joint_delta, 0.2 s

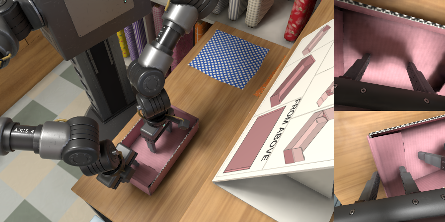R joints 97 38 -108 98 -64 16 135, 521 -223 53, -8 28 -96, -27 92 29, 42. L joints 104 -18 -125 81 -53 18 -152, 478 -79 15, 1 0 -100, 29 -96 0, 79. Torso joints 626. Base. Camera 908 -316 887, -48 30 -83, 63 78 -8

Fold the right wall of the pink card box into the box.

R501481491502487474514496 L487498492493505495496503 T499 B500500500
